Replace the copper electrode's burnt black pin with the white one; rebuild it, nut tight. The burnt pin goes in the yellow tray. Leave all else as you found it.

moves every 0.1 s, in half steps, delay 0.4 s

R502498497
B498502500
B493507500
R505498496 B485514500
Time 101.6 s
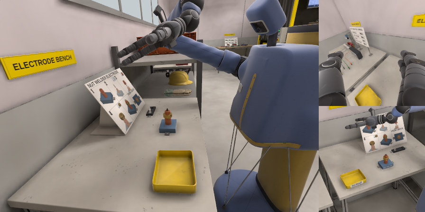C523 R481508377430530435441529576152t500408677i515590678m485590678e505497533

B478521501
B472527501
B466533501
B460538501
B456542501
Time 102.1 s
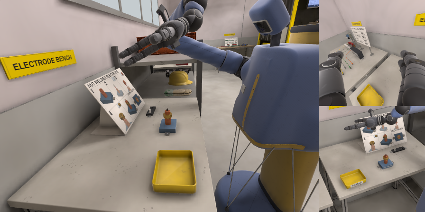C523 R485508372430530435441529576152t500408677i515590678m485590678e508497530

B454544501
B453546501
B452546501
B452545501
B454544502
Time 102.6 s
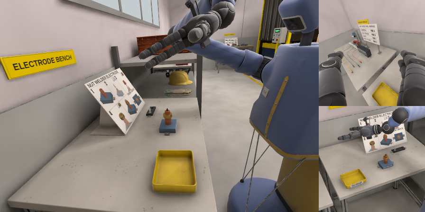C523 R505507350431530434441529575152t500408677i515590678m485590678e526497509

B458541501
B462537501
B467532501
B473526501
B479519501
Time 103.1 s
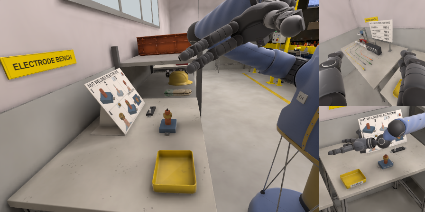C523 R530507323431530434441529575152t500408677i515590678m485590678e550497482

B487512500
B494506500
hold
hold
hold
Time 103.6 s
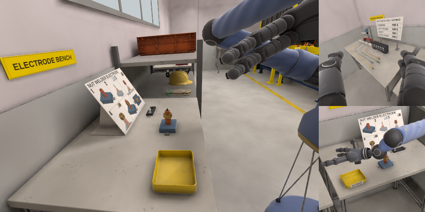C523 R544508306431530434441529575152t500408677i515590678m485590678e566498465

hold
hold
hold
hold
R498504511493504489500t500507500i500493500m500493500
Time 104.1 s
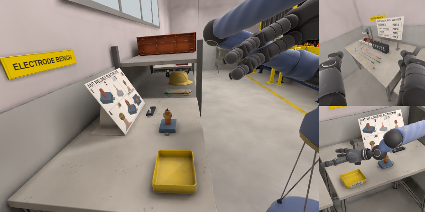C523 R545508306431530434441529575152t500408677i515590678m485590678e567498463

R492510525483510474500t500512500i500488500m500488500e498514524
R488518541475516460500t500511500i500489500m500489500e509494544
R484522551469522450500t500509499i500490499m500490499e509498552
R484522555466526443500t500507499i500489499m500489499e515490557
R481524556466528443500t500506500i500489500m500489500e515494557
R482522559468530444500t500506500i500488500m500488500e515496557
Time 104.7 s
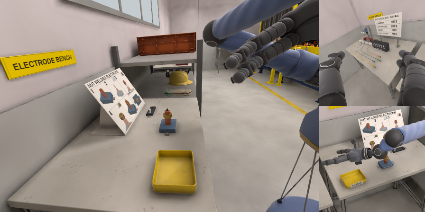C523 R544509309432532435447539575145t500415677i515583679m485583679e567498466

R480528558468532444500t500507500i500488500m500488500e519492555
R480524558468536444500t500508500i500488500m500488500e515500550
R482524559469536445500t500508500i500488500m500488500e520492549
R480526558471538446500t500509500i500488500m500488500e518494548
R482522559472540449500t500509500i500488500m500488500e514504540
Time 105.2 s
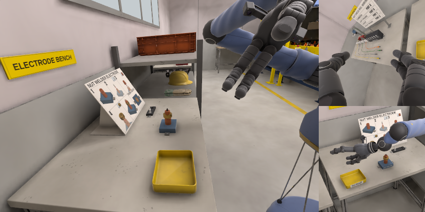C523 R538516325436547439496578563116t500427677i515566678m485566678e571496480

R480526558472544449500t500510500i500495500m500495500e520494542
R478526557474546450500t500510500i500495500m500495500e517494538
R481522556475546451500t500510500i500496500m500496500e521486535
R480526558477548452500t500506500i500499500m500499500e526482536
R482524559477550452500t500505499i500494499m500494499e531474534
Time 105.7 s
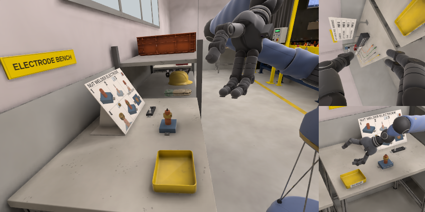C523 R532524342443561445556578528085t500440677i515547678m485547678e576494494

R480524558478552455500t500503500i500499500m500499500e524484530
R480522558480554456500t500501500e524482526
R480526558481554457500t500509499i500494499m500494499e520486521
R480524558483556458500t500503500i500501500m500501500e522480518
R480526558485558459500t500505500i500497500m500497500e514490513
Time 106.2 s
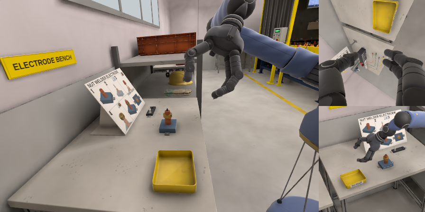C523 R526532360451574453587543478068t500452677i515542678m485542678e583489504

R481524556485560461500t500498501i500503501m500503501e516486509
R478526557487560462500e517482507
R480524558489562463500e520474502
R480524558490564466500e514480499
R481524556491564467500e512478495
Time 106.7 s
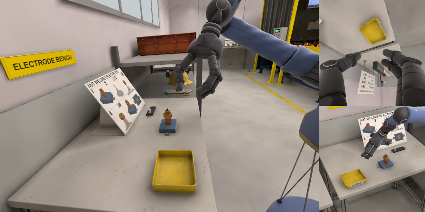C523 R520539377461584462570501429059t500458676i515539678m485539678e588484509

R481526556493564468500e513472489
R481526556497566470500e511476485
R480526558497566473500e509474480
R478526557497566473500e506474478
R479528555499568474500e502478473
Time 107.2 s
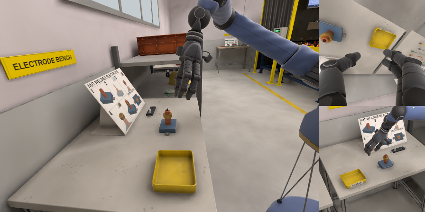C523 R514547394472592473513475404062t500457677i515541678m485541678e593478510

R480532553502568476500e501478466
R481530556505570480500e493488468
R482530554507570481500e490490466
R482534554507570481500e483498465
R482534550507566483500e483498462
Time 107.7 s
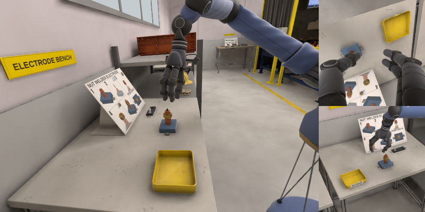C523 R508555411484597483447477419062t500457677i515541678m485541678e596471505

R483532546510560487500e484498460
R487520534509546492500e482506471
R494512518506528494500e484512484
R499504509504514498500
R502500501
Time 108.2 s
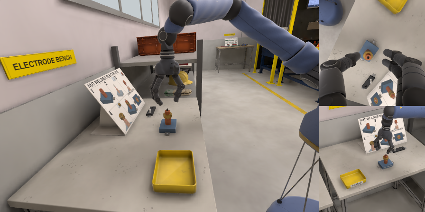C523 R502565427496600495405495470062t500457677i515541678m485541678e594468496

hold
hold
hold
hold
hold
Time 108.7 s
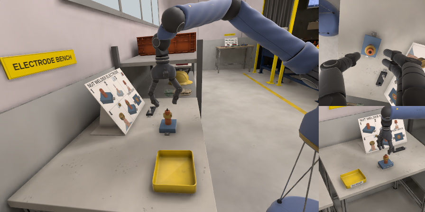C523 R500569433500600500400500495062t500457677i515541678m485541678e592469492

hold
R505494496
hold
hold
R502498497
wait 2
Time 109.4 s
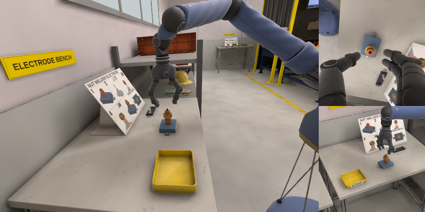C523 R500568432500600500400500494062t500457677i515541678m485541678e592468492

R506506501500506500500
R510520503500512500500t500502500i500498500m500498500
R510538503499522502500t500505500i500495500m500495500
R508550502499528502500t500505500i500495500m500495500
R504552500500528500500t500505500i500495500m500495500e480536518
R503546499500522500500t500505499i500496499m500496499e482530511
R504534498500514500500t500502500i500499500m500499500
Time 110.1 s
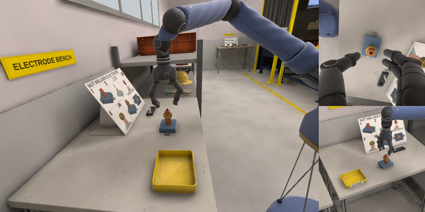C523 R501571433500600500400500498061t500457677i515541678m485541678e592470494

R503522499t500501500i500499500m500499500
R501510498
hold
hold
Rt500506500i500494500m500494500
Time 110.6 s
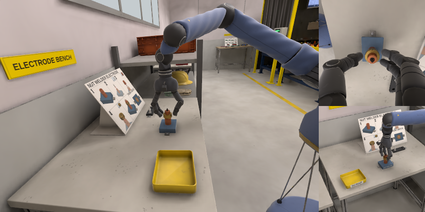C523 R502584433500600500402500520048t500464676i515534678m485534678e588478499

Ri500496500m500496500
Rt500508498i500494499m500494499
Rt500504500i500496500m500496500
Rt500500501i500495500m500495500
Rt500499500m500501500
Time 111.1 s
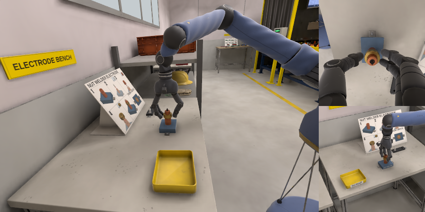C523 R502586433500600500402500521042t500467677i515532678m485532678e587479500

Ri500499500
Rt500511497i500495498m500493498
Rt500519494i500489496m500486496
Rt500516495i500490497m500489497
Rt500516495i500489497m500488497
Rt500519494i500486496m500485496
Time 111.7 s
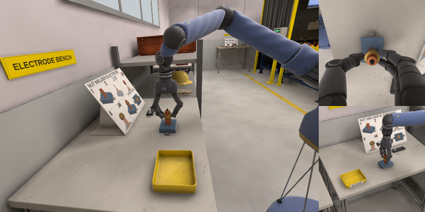C523 R502586433500600500402500521037t500469677i515527678m485529678e587479500

R503496499500496500500t500521492i500485495m500484495
R503496499500482500500t500523492i500484495m500483495
R503496499500446500500e503488490
R503496499500414500500
R501496498501402503500e509474480
R501496498501398503500
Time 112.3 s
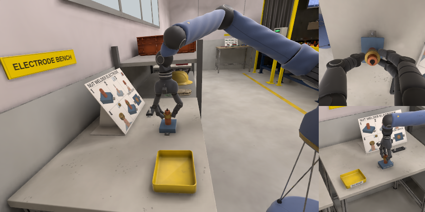C523 R502586433500600500402500518032t500472676i515525677m485527677e587479500

R501498498500396500500e511474474
R499498497500398500500
R499498497502398501500e510472471
R498498496502398501500
R499498495500400500500e509474468
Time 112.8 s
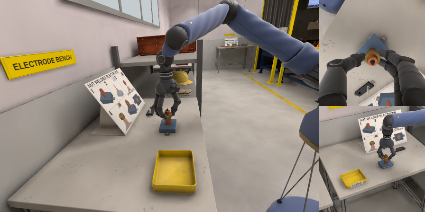C523 R502586434500600500420500440031t500472676i515524677m485527678e590473496

R499498495499398502500
R499498495499398502500e511474465
R498500492500396500500
R499500490500396500500
R499500490499400502500
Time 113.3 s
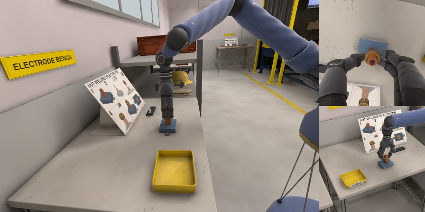C523 R502586434500600500505500400031t500472676i515524677m485526678e594464488

R501500491499404502500e499496490
R502500489499406502500e495506501
R502500489499406502500e494508503
R502498489500406500500e493508500
R503500488500406500500e491508499
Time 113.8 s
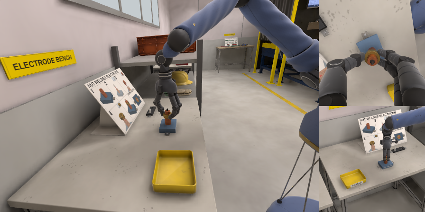C523 R502585435500600500585500447031t500472676i515524677m485526678e599456479

R503500488499408502500e493506500
R504500489499408502500m500482494e495506501
R506500490500406500500e495508501
R506500490500406500500e493508500
R506500490500408500500e494506503
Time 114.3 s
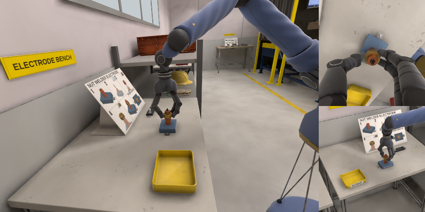C523 R501585434500600500594500533031t500472676i515524677m485527678e598456479

R508500491499408502500e494506503
R507500492500406500500e495506504
R507500492500406500500e494508503
R507500492500408500500e495508504
R507500495498408499500e494508506
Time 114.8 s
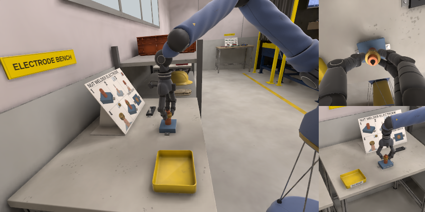C523 R501585434500600500534500594031t500473676i515525677m485528678e598456478

R506500497498420499500e494508506
R505500496500454500500
hold
hold
R501498498500500500500
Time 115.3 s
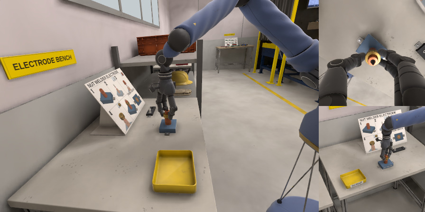C523 R502585433500600500449500586031t500473676i515525677m485528678e599456479

hold
hold
hold
hold
R504498498500504500500t500511497i500492498m500490497e491512511
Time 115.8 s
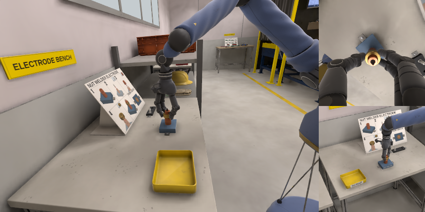C523 R502585433499600501438499578031t500473676i515525677m485528678e599456478

R505500496498508499500t500501500i500499500m500499500e487518518
R505500496498508499500t500498500i500501500m500501500e489516515
R505500496500514500500t500497500i500502500m500502500
R504500498500550500500t500496500i500503500m500503500
R504498498500586500500t500494500i500507500m500505500
R503498499498602499500t500495500i500507500m500506500
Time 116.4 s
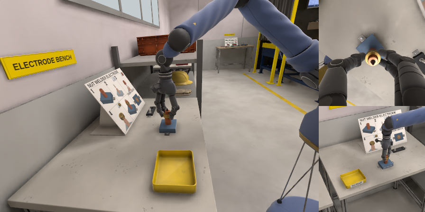C523 R502585433500600500441500581033t500472677i515526678m485529678e598457480

R501496498498604499500t500496500i500506500m500502500
R501498498501602498500i500502500
R501498498501602498500e478534517
R501498498500602500500i500499500
R501496498500602500500
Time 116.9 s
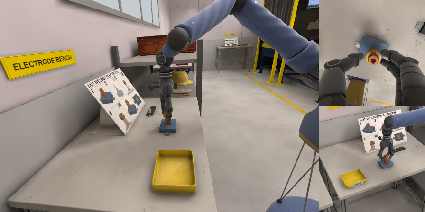C523 R502585433499600499503501600047t500465677i515534678m485536678e596462487

R500498500501600498500
R502498501501598498500e482532515
R503498499500598500500
R502496497500598500500
R503498499501598498500e483532513
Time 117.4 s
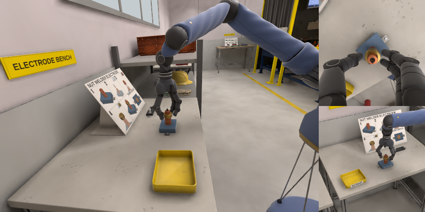C523 R502586433500600499585501553048t500464677i515535678m485535678e591472495

R503496499501598498500
R503498499500598500500
R503498499500598500500e487530511
R503498499500596500500
R502496497500594500500
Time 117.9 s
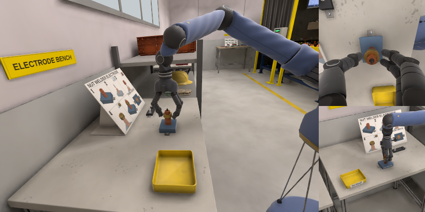C523 R502586433500600500593500462048t500464677i515535678m485535678e587480500

R503498499499594497500e487526506
R503498499499594497500
R504496498500594500500
R504498498500588500500e495510501
R503498499500584500500
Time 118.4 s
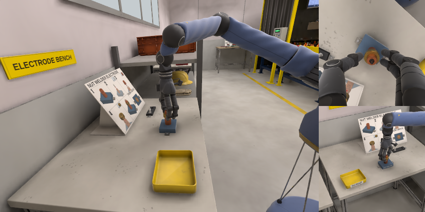C523 R502586433499600500525500403048t500464677i515535678m485535678e584487504

R502496497500584500500e502490492
R501500498500584500500e502490492
R502494497500584500500
R504496498498584499500e496506500
R503498499498584499500e500494496
